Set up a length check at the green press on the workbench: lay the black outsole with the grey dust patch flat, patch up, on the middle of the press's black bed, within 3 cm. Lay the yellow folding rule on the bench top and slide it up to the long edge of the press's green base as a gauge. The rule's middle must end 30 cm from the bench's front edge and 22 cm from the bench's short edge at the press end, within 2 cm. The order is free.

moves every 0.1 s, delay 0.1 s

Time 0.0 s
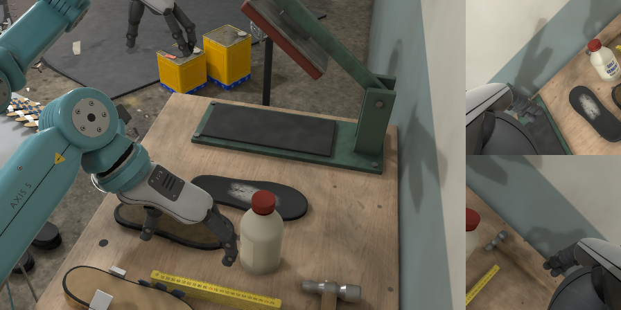C541 R486625346500600500596500473096t515488623i521606624m504606625e424596293 L466606450500600500404500527096t515512623i521394624m504394625e408606497

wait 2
L501502501499499501500
L502504501498497502500
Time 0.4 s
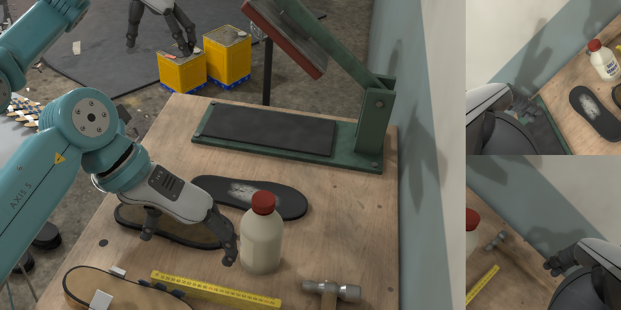C541 R486625346500600500596500473096t515488623i521606624m504606625e424596293 L467607450500600499403500526096t515512623i521394624m504394625e408607497

L504507502497495503500
L505510503495493503500
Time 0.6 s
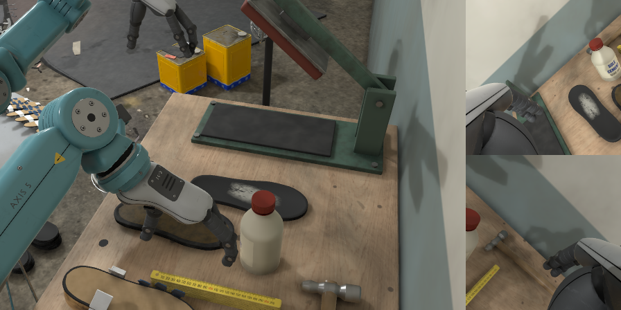C541 R486625346500600500596500473096t515488623i521606624m504606625e424596293 L467608450497600497403498523096t515512623i521394624m504394625e408607497

L506514503494491504500
L508517503493490506500
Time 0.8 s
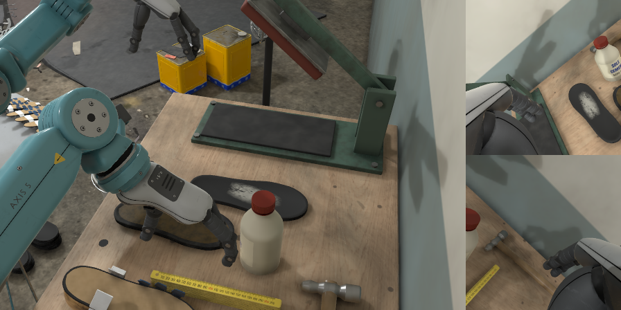C541 R486625346500600500596500473096t515488623i521606624m504606625e424596293 L468610450496600493402497518096t515512623i521394624m504394625e409609497

L509519502492488507500
L510522500492487508500
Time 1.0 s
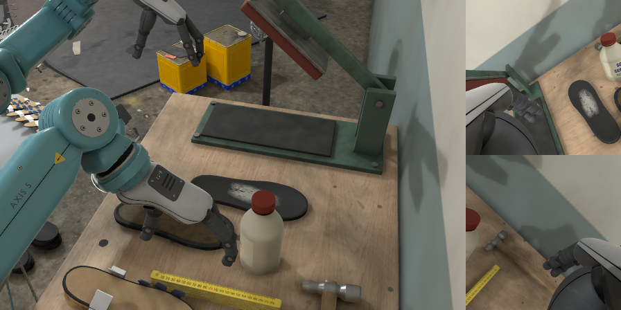C541 R486625346500600500596500473096t515488623i521606624m504606625e424596293 L470615451490598486401491508096t515512623i521394624m504394625e410612497

L511524499492486509500
L512527496492485510500
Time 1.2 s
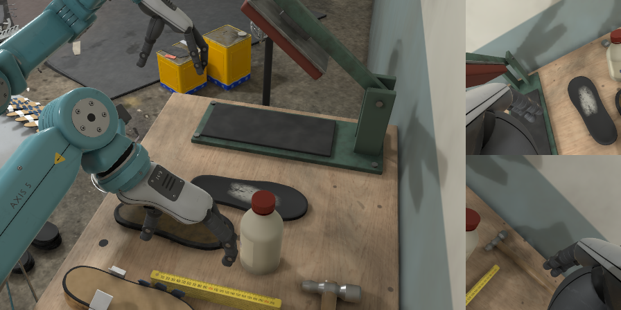C541 R486625346500600500596500473096t515488623i521606624m504606625e424596293 L472620450485597479401484498096t515512623i521394624m504394625e410614497

L513529493492484510500
L514531491492484510500
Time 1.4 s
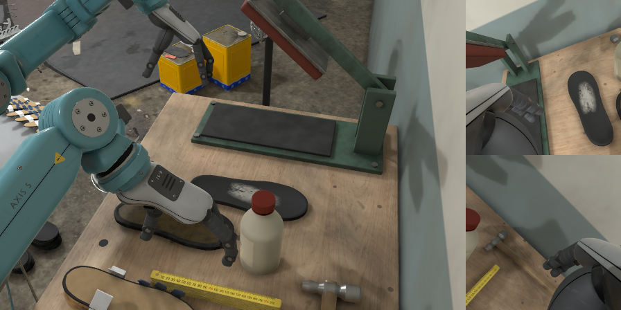C541 R486625346500600500596500473096t515488623i521606624m504606625e424596293 L475627448480594471404476488096t515512623i521394624m504394625e410613497

L515532487493484511500
L515532484495483511500
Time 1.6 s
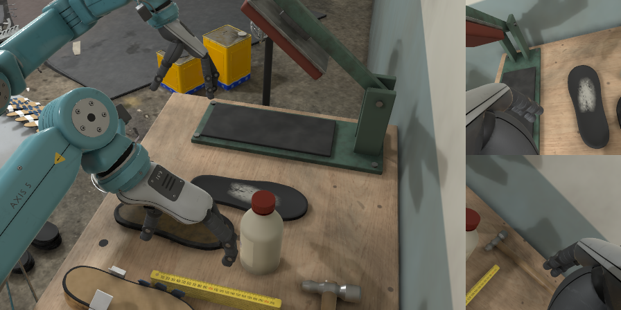C541 R486625346500600500596500473096t515488623i521606624m504606625e424596293 L477632446478591465407469481096t515512623i521394624m504394625e410612497

L514532481497483510500
L514531478498484510500
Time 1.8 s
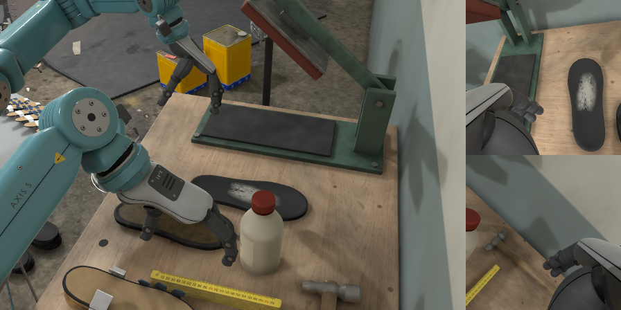C541 R486624346500600500596500473096t515488623i521606624m504606625e424596293 L481640441474587458415459467096t515512623i521394624m504394625e412600494

L514530475499484509500
L513529473501484508500
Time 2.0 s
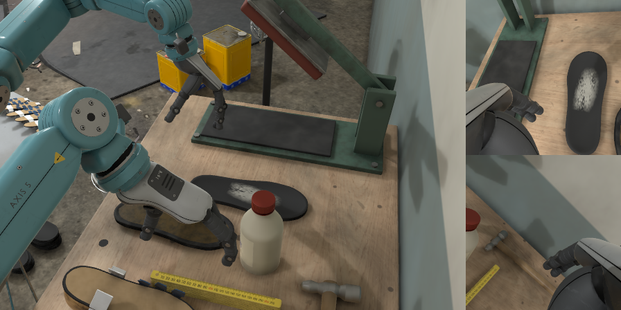C541 R486624346500600500596500473096t515488623i521606624m504606625e424596293 L483645437473585456421454460096t515512623i521394624m504394625e414596492

L512528473504485507500
L511526474506485505500e532485470
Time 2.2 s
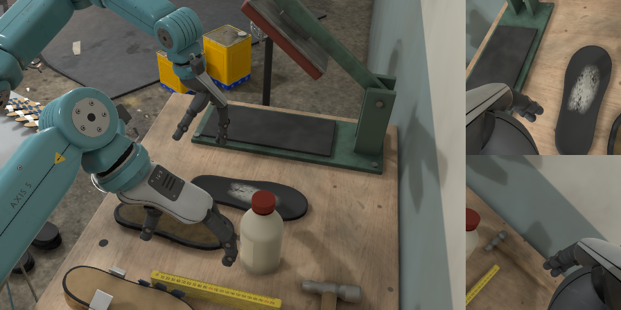C541 R486624346500600500596500473096t515488623i521606624m504606625e424596293 L486653430473585454431450448096t515512623i521394624m504394625e424585482

L511523476508485503500
L510520479509486501500e528493470
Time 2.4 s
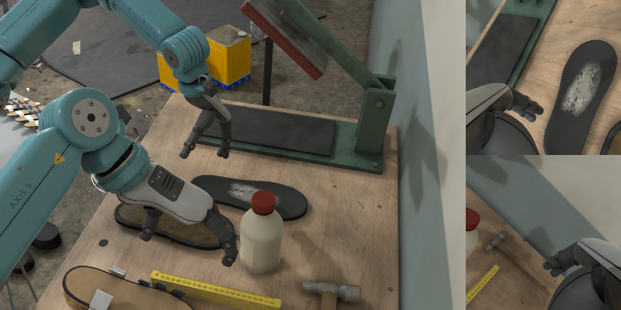C541 R486625346500600500596500473096t515488623i521606624m504606625e424597293 L489659425475587456439451438096t515512623i521394624m504394625e431583475

L510516481510487499500
L510514485511487497500
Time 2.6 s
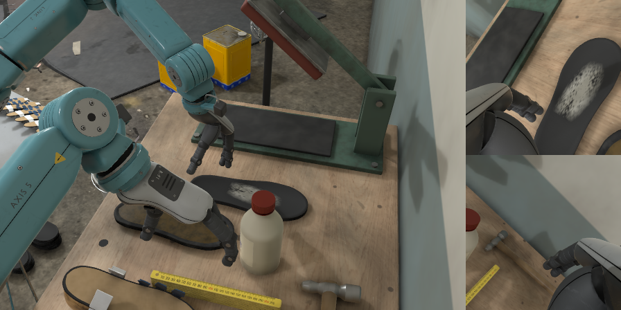C541 R486624346500600500596500473096t515488623i521606624m504606625e424596293 L491662421480590461446456428096t515512623i521394624m504394625e437581468

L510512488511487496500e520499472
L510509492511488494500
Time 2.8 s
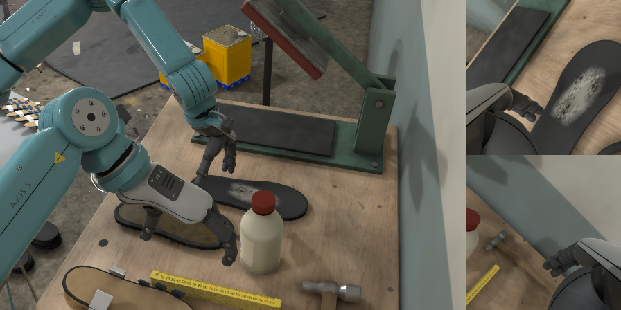C541 R486625345500600500596500473096t515488623i521606624m504606625e424596293 L493665418486593467452464420096t515512623i521394624m504394625e441581462

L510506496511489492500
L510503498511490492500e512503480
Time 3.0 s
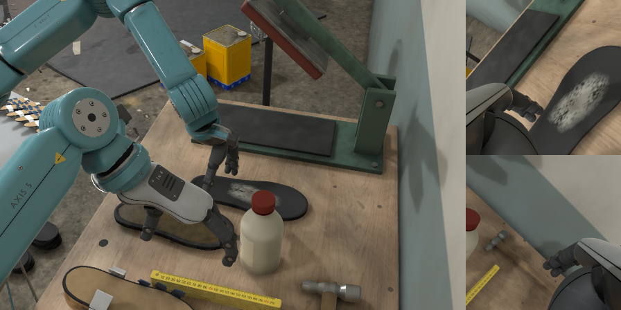C541 R486625346500600500596500473096t515488623i521606624m504606625e424596293 L496667418494596474457474414096t515512623i521394624m504394625e444580456

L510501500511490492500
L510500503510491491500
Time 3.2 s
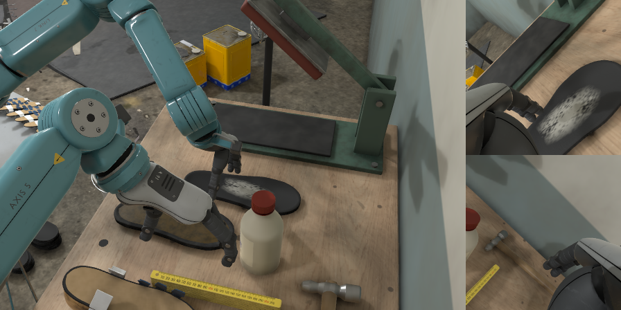C541 R486625346500600500596500473096t515488623i521606624m504606625e424597293 L498667418501598482463483409096t515512623i521394624m504394625e446581452

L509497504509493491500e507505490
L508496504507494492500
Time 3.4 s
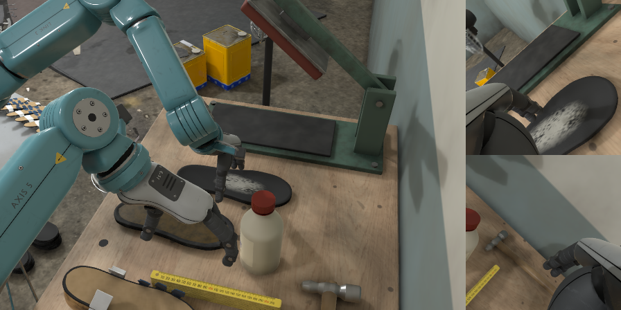C541 R486624345500600500596500473096t515488623i521606624m504606625e424596293 L501667419509599489467492406096t515512623i521394624m504394625e448582449

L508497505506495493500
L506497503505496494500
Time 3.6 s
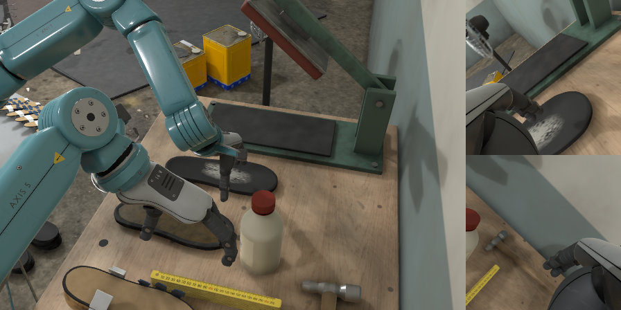C541 R486625346500600500596500473096t515488623i521606624m504606625e424596293 L503666420515599494470498405096t515512623i521394624m504394625e449582448

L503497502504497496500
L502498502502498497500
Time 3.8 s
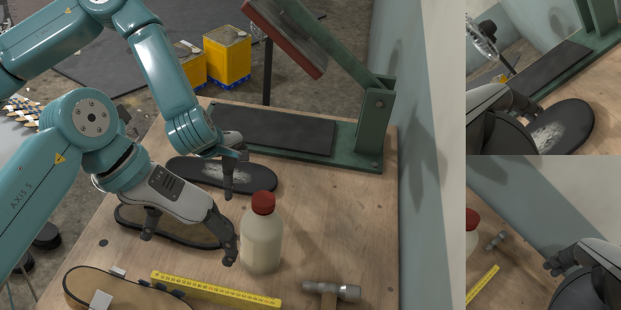C541 R486625345500600500596500473096t515488623i521606624m504606625e424597293 L504665421518598497473502404096t515512623i521394624m504394625e449582446

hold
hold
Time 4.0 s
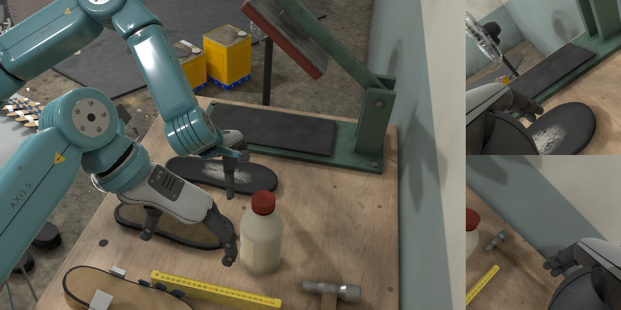C541 R486625346500600500596500473096t515488623i521606624m504606625e424597293 L504665421519598498474503404096t515512623i521394624m504394625e449582446

L495501505e500510514
L490503512e498515525
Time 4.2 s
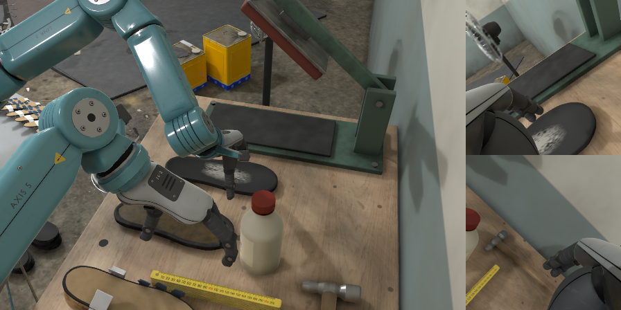C541 R486625345500600500596500473096t515488623i521606624m504606625e424597293 L503665422519598498474503404096t515512623i521394624m504394625e449583448

L484505520500499500500e494515531
L479504524e490512532
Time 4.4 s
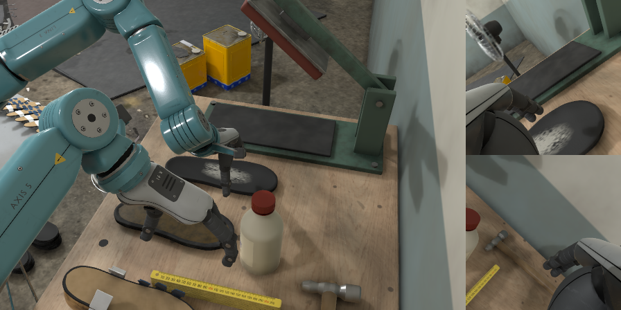C541 R486624346500600500596500473096t515488623i521606624m504606625e424596293 L500666426519598498474503403096t515512623i521394624m504394625e448586455

L477505525500498500500e487508530
L478505525
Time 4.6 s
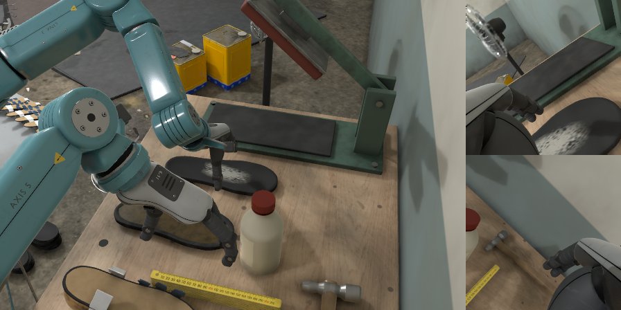C541 R486624346500600500596500473096t515488623i521606624m504606625e423596293 L496667430520598498475503403096t515512623i521394624m504394625e446588459

L483504520
L488502513501499501500
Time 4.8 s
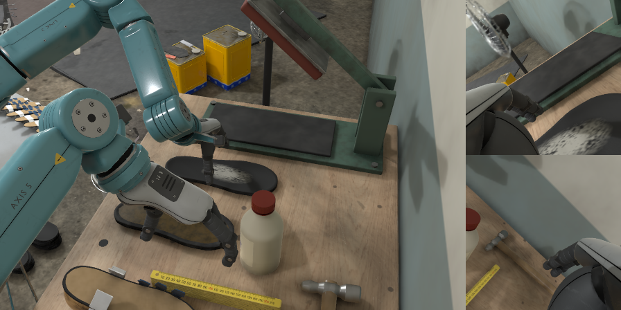C541 R486625346500600500596500473096t515488623i521606624m504606625e424597293 L492668435520598498476503403096t515512623i521394624m504394625e443589465

L494501507
L499501502500499500500
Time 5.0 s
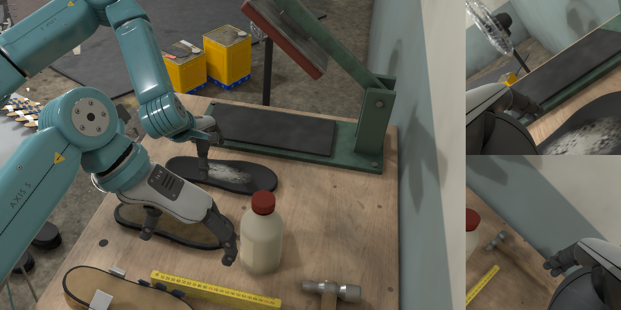C541 R486624346500600500596500473096t515488623i521606624m504606625e424597293 L490668438519598499476503403096t515512623i521394624m504394625e441589468

hold
L500500500500500500500
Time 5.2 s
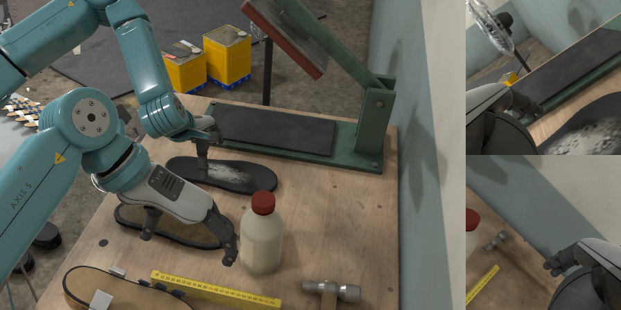C541 R486625346500600500596500473096t515488623i521606624m504606625e424597293 L490668438519598498477503403096t515512623i521394624m504394625e441589468

L500501500t500498501i500502501m500503500
L500508500t500496501i500505501m500505500
L500515499t500496501m500505500
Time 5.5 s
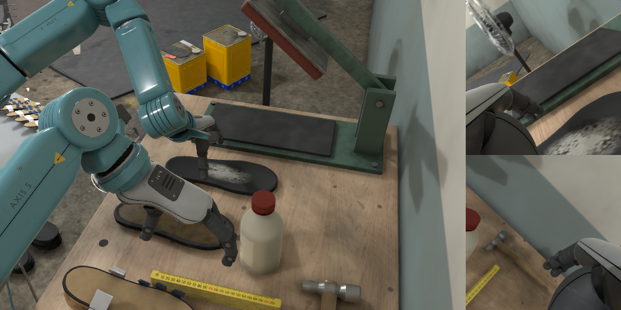C541 R486624346500600500596500473096t515488623i521606624m504606625e424597293 L490669438519598499477503403096t515511623i521396625m504395625e441590468

L499519499t500494501i500506500m500505500
L500520499t500494500i500505500m500505500
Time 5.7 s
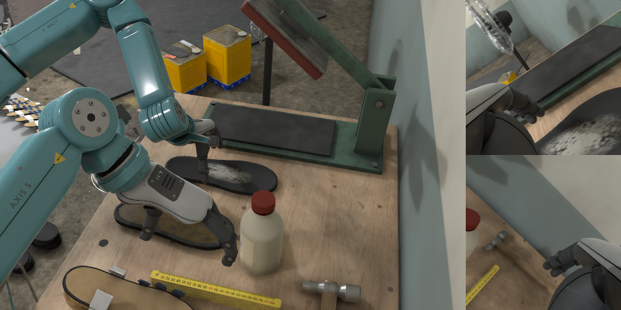C541 R486625346500600500596500473096t515488623i521606624m504606625e424597293 L490673438519598499477503403093t515508624i521400625m504399625e443591467

L500517500t500495500i500505500m500505500
L500511500t500496500i500505500m500505500
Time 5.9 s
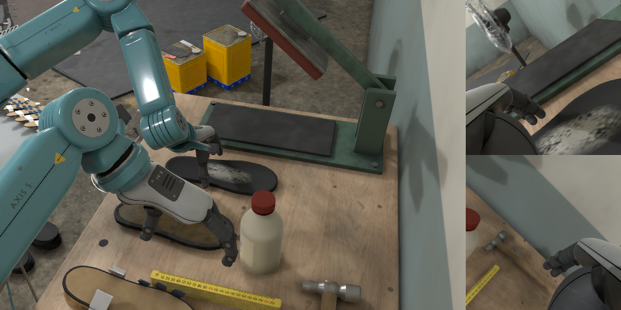C541 R486625346500600500596500473096t515488623i521606624m504606625e424597293 L490677438519598499477503403085t515503625i521404625m504402625e444593466

L500505500t500495500i500505500m500505500
Lt500495500i500500501m500505500
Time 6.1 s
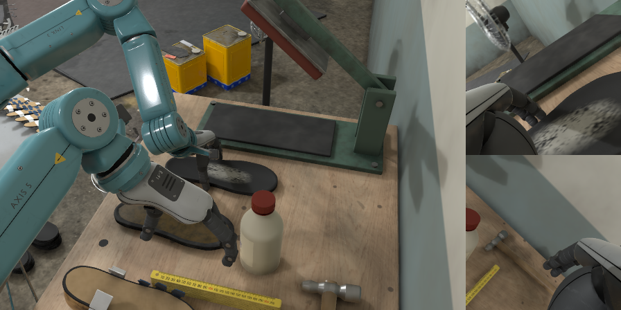C541 R486624346500600500596500473096t515488623i521606624m504606625e424597293 L490679438520598499477503403082t515502624i521406625m504404625e445593466

Li500499500m500505500
Lt499494500m500505500
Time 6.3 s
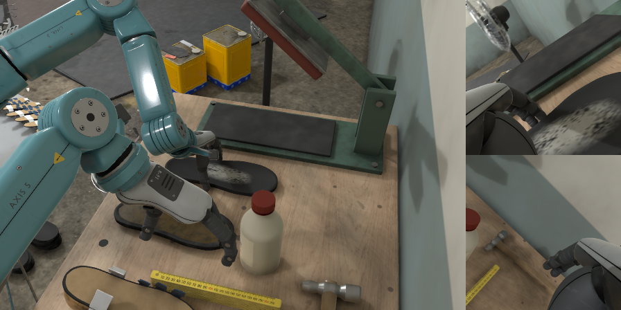C541 R486624346500600500596500473096t515488623i521606624m504606625e424597293 L490679438520598499477503403078t516500624i521406626m504407625e445593466

Li500498499m500505500
L500501500t500499500i500498500m500501500
L500500500t500485500i500510501m500505500
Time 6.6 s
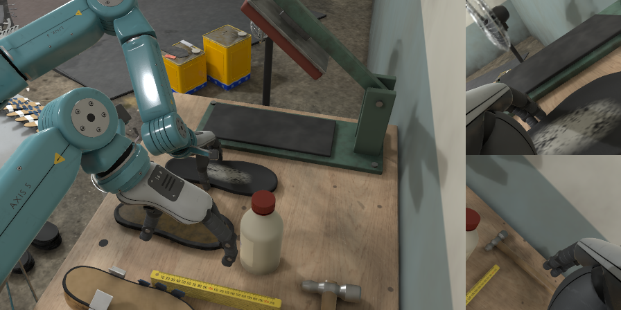C541 R486625346500600500596500473096t515488623i521606624m504606625e424597293 L490679438520598499477503403077t515498624i521404625m504408625e445593466

Lt501469498i499521501m500510500
Lt502458494i499528499m500515499
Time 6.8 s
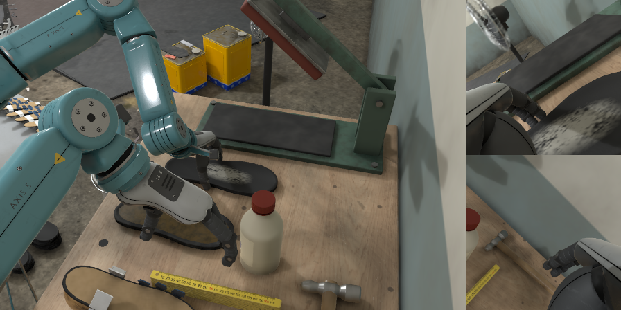C541 R486625346500600500596500473096t515488623i521606624m504606625e424597293 L490679438519598499477503403074t515497624i521407626m504408625e445593466

hold
Lt503459492i500527498m500516498
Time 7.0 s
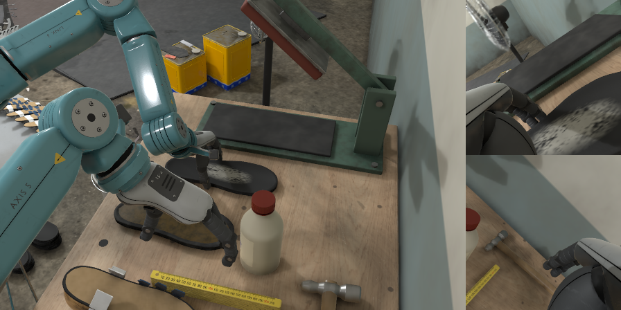C541 R486625346500600500596500473096t515488623i521606624m504606625e424597293 L490678437519598498477503403069t515494625i521409626m504410625e445593466

hold
hold
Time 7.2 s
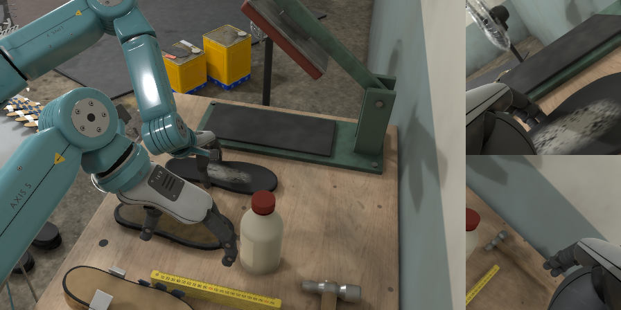C541 R486625346500600500596500473096t515488623i521606624m504606625e424597293 L490678438519598498477503403067t515493625i521410626m504411625e445593466

L500497500
L500493500
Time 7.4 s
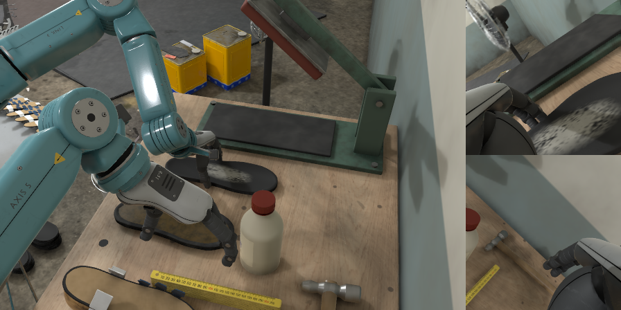C541 R486625346500600500596500473096t515488623i521606624m504606625e424597293 L490678438519598499477503403066t515492625i521410626m504411625e444593466

L500486500
L501480501
